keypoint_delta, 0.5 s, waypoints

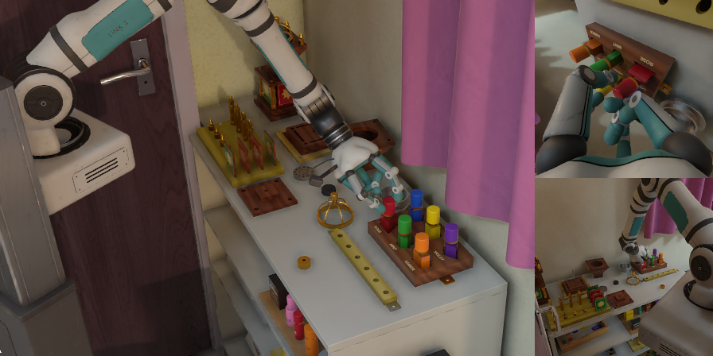R 162 1027 1426, 52 71 -47, 47 22 85, 30, tips 0 -27 147, -22 7 87, -9 -14 111, -15 21 147, -39 -13 146. Base. Camera 1115, -4 55 83, 100 8 0

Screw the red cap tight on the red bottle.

R478500453569500573516502595t500500500i501499506m498498493r501500501l500500500 B500500500
